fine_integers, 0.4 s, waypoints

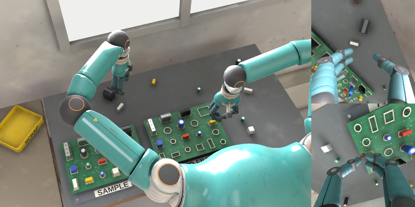R 369 -48 91, 1 4 -100, 19 98 4, 7, tips 0 -13 144, 12 12 146, -12 12 146. L 566 285 115, -1 0 -100, 86 -51 -1, 47, tips 0 33 145, 12 -32 147, -12 -32 146. Base. Camera -328 350 1289, 55 -12 -83, -20 -98 1
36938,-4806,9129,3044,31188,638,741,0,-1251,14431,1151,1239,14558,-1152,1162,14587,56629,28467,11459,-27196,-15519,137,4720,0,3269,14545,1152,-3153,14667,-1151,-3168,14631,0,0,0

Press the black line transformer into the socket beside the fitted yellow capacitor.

34373,-3169,7316,2511,31238,857,0,0,424,13636,1151,-76,14018,-1152,-211,14006,59896,33941,8850,-28602,-12906,-27,4710,0,3280,14541,1152,-3165,14660,-1152,-3222,14621,-1,0,0
